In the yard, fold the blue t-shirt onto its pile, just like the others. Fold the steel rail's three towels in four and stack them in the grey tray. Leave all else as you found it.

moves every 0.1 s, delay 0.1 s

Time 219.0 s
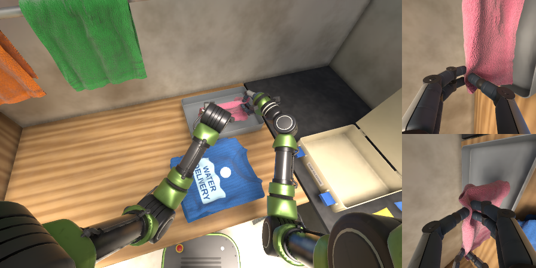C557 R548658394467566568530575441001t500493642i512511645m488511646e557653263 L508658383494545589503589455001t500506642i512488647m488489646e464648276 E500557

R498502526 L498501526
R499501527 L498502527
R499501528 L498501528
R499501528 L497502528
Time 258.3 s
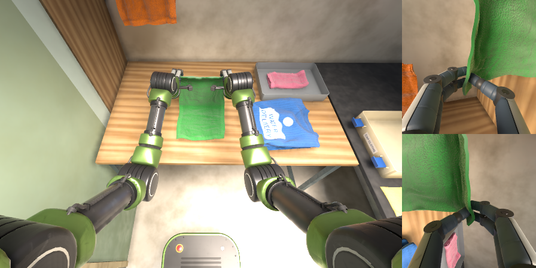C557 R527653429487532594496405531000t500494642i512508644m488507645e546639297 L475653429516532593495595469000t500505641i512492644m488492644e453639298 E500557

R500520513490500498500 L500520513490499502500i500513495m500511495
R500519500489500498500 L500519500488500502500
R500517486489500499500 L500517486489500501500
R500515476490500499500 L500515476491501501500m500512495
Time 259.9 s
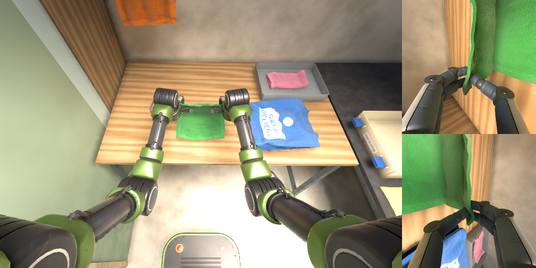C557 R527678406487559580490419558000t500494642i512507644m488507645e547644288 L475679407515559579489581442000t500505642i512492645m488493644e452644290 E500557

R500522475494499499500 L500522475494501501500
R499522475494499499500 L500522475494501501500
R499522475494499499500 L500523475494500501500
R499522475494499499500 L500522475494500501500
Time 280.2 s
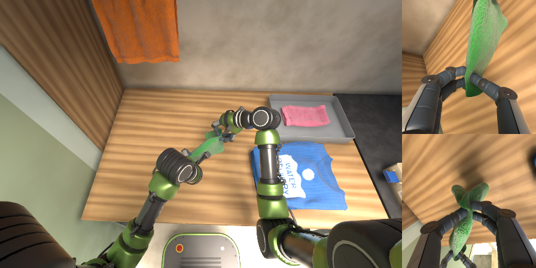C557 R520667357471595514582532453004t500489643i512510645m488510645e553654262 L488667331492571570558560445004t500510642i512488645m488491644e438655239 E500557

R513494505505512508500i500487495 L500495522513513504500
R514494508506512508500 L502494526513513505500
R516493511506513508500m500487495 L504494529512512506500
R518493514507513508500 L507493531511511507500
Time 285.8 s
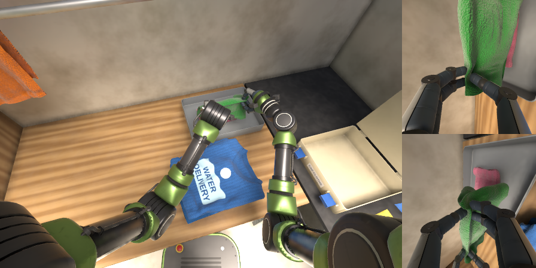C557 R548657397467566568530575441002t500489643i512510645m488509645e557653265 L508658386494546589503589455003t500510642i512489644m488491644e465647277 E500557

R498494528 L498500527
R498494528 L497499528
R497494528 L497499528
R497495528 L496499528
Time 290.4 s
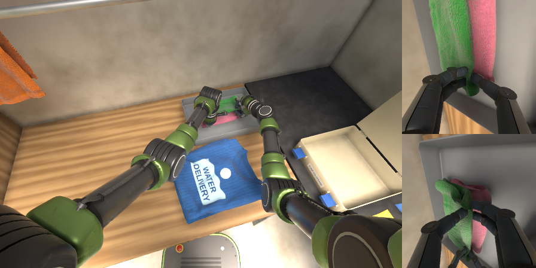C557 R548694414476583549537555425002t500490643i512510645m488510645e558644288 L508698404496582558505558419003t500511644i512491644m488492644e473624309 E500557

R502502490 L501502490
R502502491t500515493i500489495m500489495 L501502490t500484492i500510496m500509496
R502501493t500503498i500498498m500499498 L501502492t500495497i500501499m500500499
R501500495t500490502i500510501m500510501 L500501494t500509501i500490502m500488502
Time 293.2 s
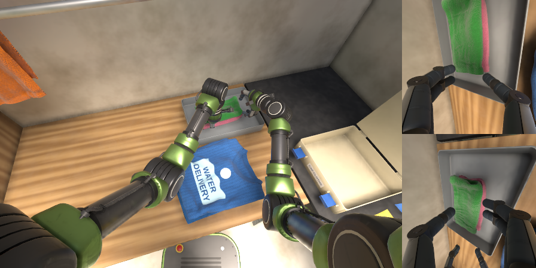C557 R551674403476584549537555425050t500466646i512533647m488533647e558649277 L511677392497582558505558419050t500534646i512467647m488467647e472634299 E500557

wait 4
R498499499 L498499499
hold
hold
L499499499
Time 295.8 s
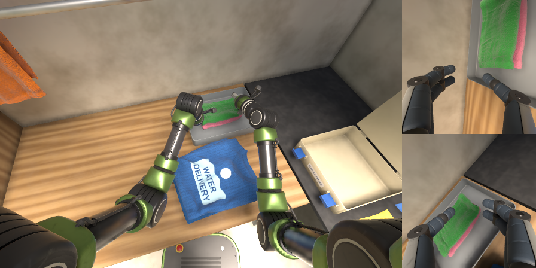C557 R550662399522563574585525454050t500466646i512533647m488533647e554653266 L496669398508554584514583446050t500534646i512467647m488467647e459646284 E500557

R492487494510493478500 L483492498512501498500
R492486494510493478500 L482492497512500498500
R491486493510492477500 L482492496512500499500
R490486492510492477500 L483491495512500499500
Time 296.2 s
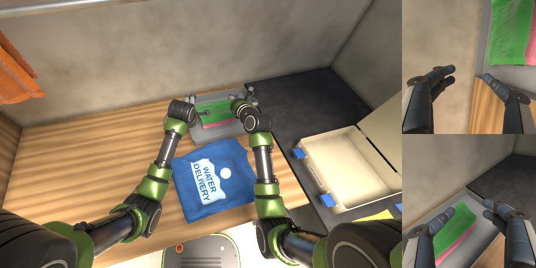C557 R547657398530548582593507463050t500466646i512533647m488533647e553653262 L491667398510542590515589457050t500534646i512467647m488467647e455649277 E500557

R489486492510492478500 L483491494512501499500
R488486492510493478500 L482491493512500499500
R487485491510493478500 L482490493513500499500
R486485491510493478500 L482490492513500500500
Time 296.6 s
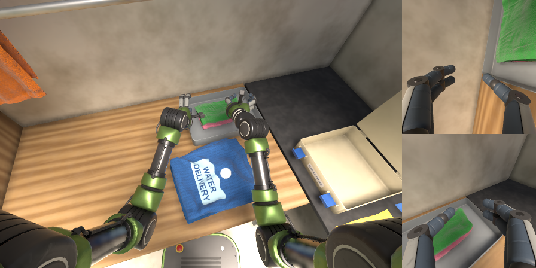C557 R544653396532531589595487470050t500466646i512533647m488533647e552654258 L485664397511530595516594469050t500534646i512467647m488467647e451652270 E500557

R485486490510493478500 L482489491512500500500
R485486489510492478500 L482488490512500500500
R483486488510492478500 L483488489512500500500
R483486487510492478500 L483488488512500501500
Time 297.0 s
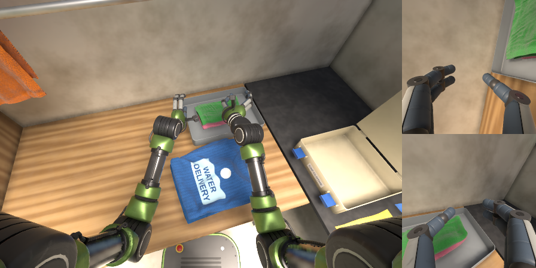C557 R539648393530513594591466476050t500466646i512533647m488533647e553655254 L480660394511517598516597482050t500534646i512467647m488467647e448654263 E500557

R481486487511492478500 L483487487512500501500
R481487486511493478500 L483486486513500501500
R480488486511493479500 L483486485513499501500
R480487485511493479500 L483486484513499501500
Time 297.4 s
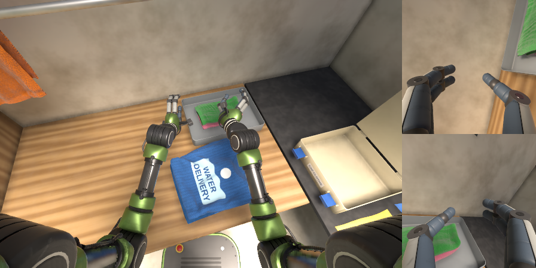C557 R533643389523496597582447478050t500466646i512533647m488533647e553655249 L474656391512503599516599495050t500534646i512467647m488467647e446655255 E500557

R479488484510492478500 L483485484512499501500
R478489483511492478500 L484485483512499502500
R478490482511492478500 L484484482512499502500
R477491481511493478500 L484483481512499502500
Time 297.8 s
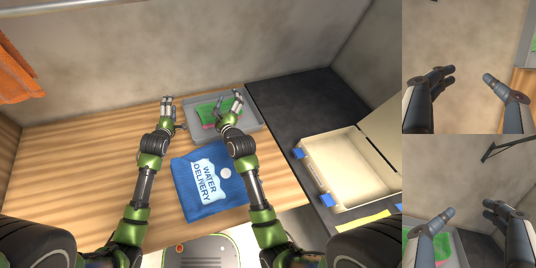C557 R526639385512480597569431477050t500466646i512533647m488533647e554655245 L469651386511490599514599508050t500534646i512467647m488467647e444655247 E500557

R477491480511493479500 L485483480512499502500
R477491480511493479500 L485483479512499502500
R476493479511493479500 L485483478512498503500
R476493479512493478500 L485481478513498503500
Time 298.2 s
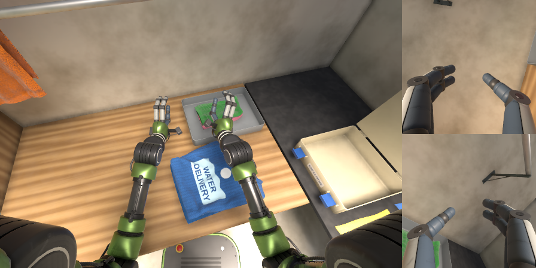C557 R518636379498467594553420473050t500466646i512533647m488533647e555655241 L464646380510478597512597521050t500534646i512467647m488467647e442655239 E500557

R476495478512493478500 L486481477513498503500
R476495477512492478500 L486481476512499503500
R476496476512493479500 L487481475512498503500
R476497476512493479500 L487481475512498503500
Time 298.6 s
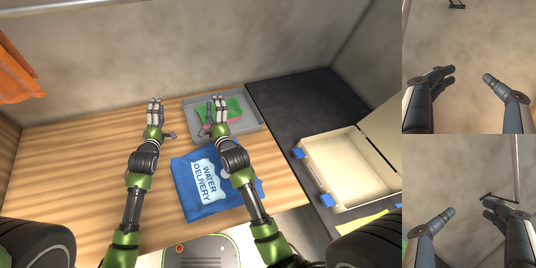C557 R510634372481458589535413466050t500466646i512533647m488533647e557655237 L459640373509465593508594534050t500534646i512467647m488467647e442654231 E500557

R479498479510494482500 L490483478510498503500
R484499483508495486500 L492486482508499502500
R490499488505497491500 L495491489505499501500
L497495494
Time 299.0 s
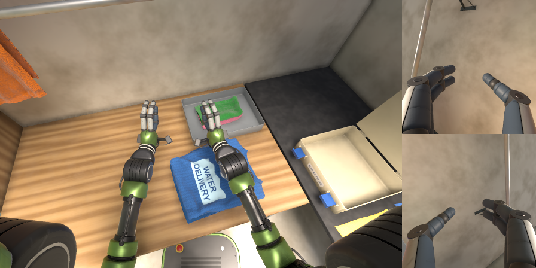C557 R503634366467454582520411459050t500466646i512533647m488533647e559654234 L456634367509456589505590544050t500534646i512467647m488467647e441652224 E500557

hold
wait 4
L501500499
R501500499
hold
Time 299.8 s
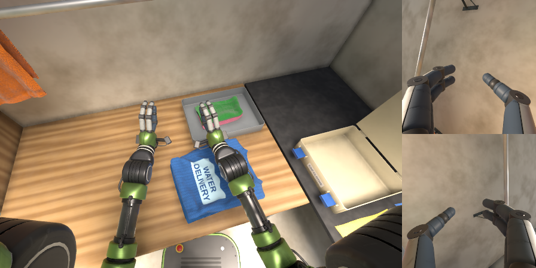C557 R502634365465454582518411457050t500466646i512533647m488533647e559654233 L455633366508454589505589545050t500534646i512467647m488467647e441652223 E500557

L501499499
hold
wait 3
B499505502
B498514506
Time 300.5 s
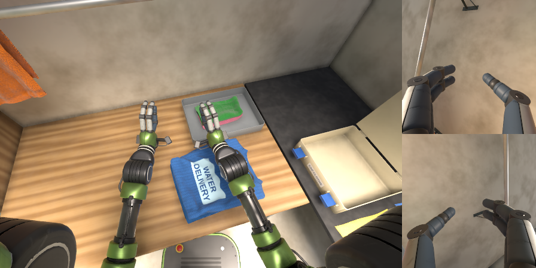C557 R503634365465454582518411457050t500466646i512533647m488533647e559654233 L456633366508454589505589545050t500534646i512467647m488467647e441652223 E500557

R499499499 B496525511
B494535515
B492545519
B490552522
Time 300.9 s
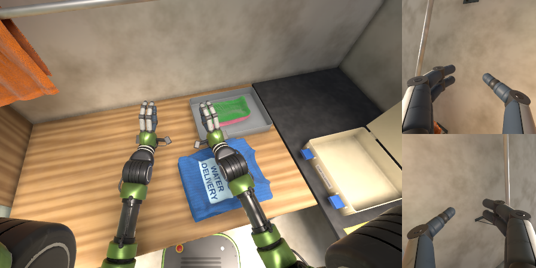C557 R502634365465454582518411458050t500466646i512533647m488533647e557654233 L454633366508454589504589545050t500534646i512467647m488467647e439652222 E500557

B489558524
B488562526
B488565528
B487566529
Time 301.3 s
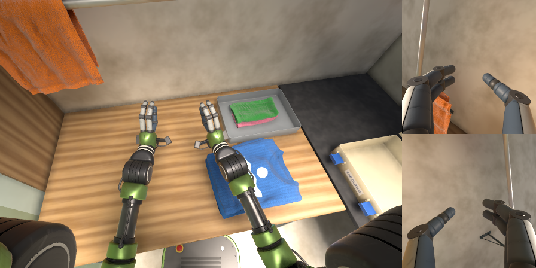C557 R503634365465454582518411457050t500466646i512533647m488533647e559654233 L455633366508454589505589545050t500534646i512467647m488467647e441652223 E500557

B487566529
B487564528
B488561526
B490556524
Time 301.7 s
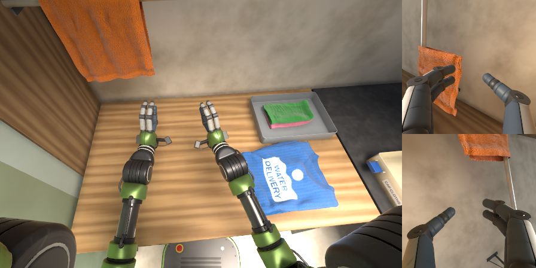C557 R503634365465454582518411457050t500466646i512533647m488533647e560654233 L456634366508454589505589545050t500534646i512467647m488467647e442652223 E500557

B491549521
B493540518
B494532514
B496522510
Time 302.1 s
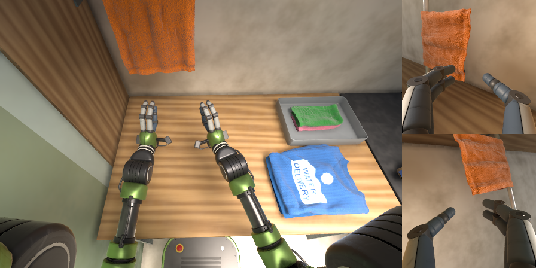C557 R503634365465454582518411457050t500466646i512533647m488533647e561654233 L456634366508454589505589545050t500534646i512467647m488467647e443652223 E500557

B498512505
hold
hold
hold
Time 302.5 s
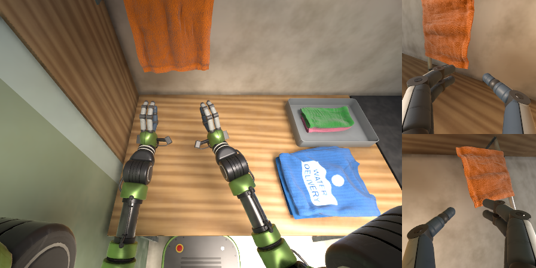C557 R504634365465454582518411457050t500466646i512533647m488533647e561654233 L456633366508454589505589546050t500534646i512467647m488467647e442652223 E500557

hold
hold
hold
hold
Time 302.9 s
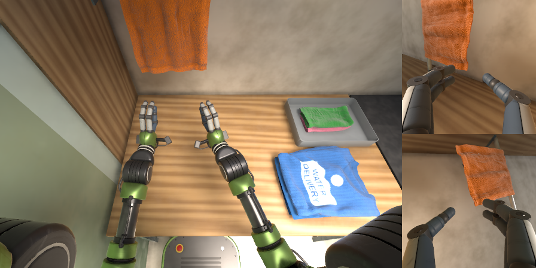C557 R503634365465454582518411457050t500466646i512533647m488533647e559654233 L455633366508454589505589545050t500534646i512467647m488467647e441652223 E500557

hold
hold
R501497503501500501500 L500497503501500500500
R502494509503501501500 L498495508503500500500
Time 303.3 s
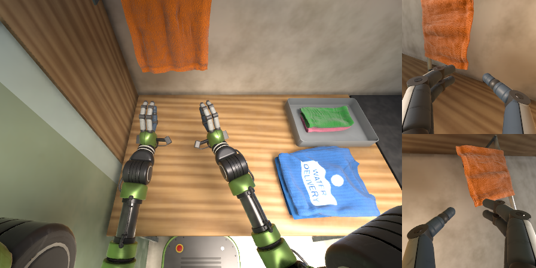C557 R503634365465454582518411457050t500466646i512533647m488533647e559654233 L456633366508454589505589545050t500534646i512467647m488467647e441652223 E500557

R503490516505501502500 L495492515505499500500
R503487522506502502500 L494490520507499500500
R503485526507502503500 L493488524509499499500
R504483528509503504500 L493487525510498499500
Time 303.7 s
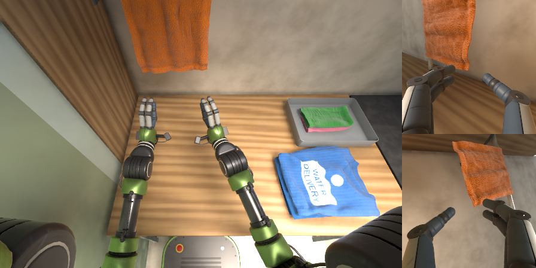C557 R504631369467450580519413454050t500466646i512533647m488533647e557655237 L455631370508450586504587549050t500534646i512467647m488467647e442653228 E500557

R504483527510503504500 L494486526511498499500
R503482526510503504500 L495485525511498499500
R501481525510503504500 L497483524511499500500
R499480524509502504500 L498482523510499500500
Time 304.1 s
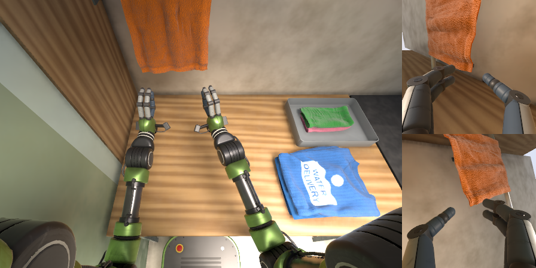C557 R505626378471440575521420444050t500466646i512533647m488533647e554655246 L452627378506441580504580559050t500534646i512467647m488467647e443655237 E500557

R496479522509501504500 L500480523510499500500
R493478521508501503500 L501478522509499499500
R492477521506501502500 L502477522
R492476520 L501476521
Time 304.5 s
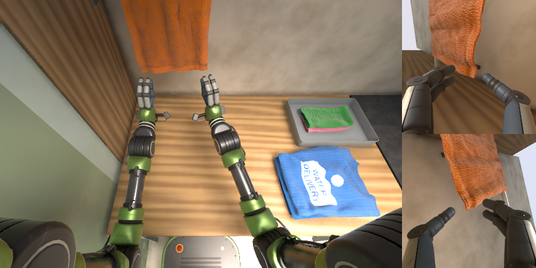C557 R504619386475432569523427436050t500466646i512533647m488533647e551655255 L452621386505432573504573568050t500534646i512467647m488467647e444655247 E500557

R493479517 L501479518
R495483513 L501483514501500500500
R497489508 L501490508
L501494504
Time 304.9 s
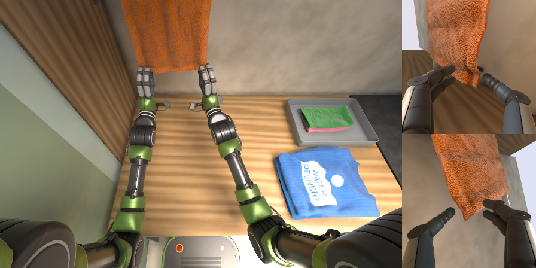C557 R502612392476430567523429434050t500466646i512533647m488533647e548653262 L452614392504430571504571570050t500534646i512467647m488467647e444655255 E500557

hold
R500499499
hold
hold
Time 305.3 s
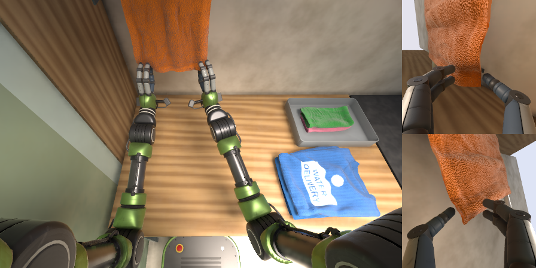C557 R501611393476430567523429434050t500466646i512533647m488533647e547653264 L453613393504429571504571570050t500534646i512467647m488467647e444655256 E500557

hold
hold
hold
hold
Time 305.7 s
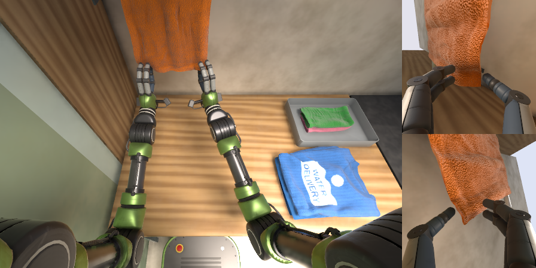C557 R501611393476430567523429434050t500466646i512533647m488533647e547653264 L453613393504430571504571570050t500534646i512467647m488467647e444655256 E500557

hold
hold
hold
L500499499502500500500t500504500i500496500m500496500
L500498500504500500500t500509500i500491500m500491500
